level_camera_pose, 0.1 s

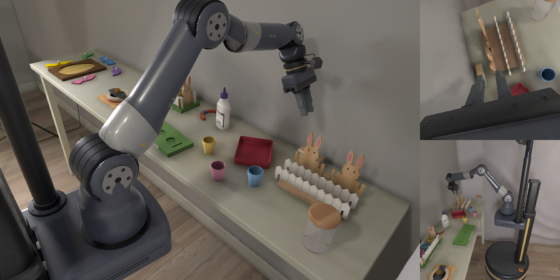R 304 445 821, 33 89 -31, -70 1 -71, 24. Base. Camera 1501, 1 56 83, 100 -2 0
R576611455533589469430501429024 B500500500

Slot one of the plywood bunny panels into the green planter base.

R577615454
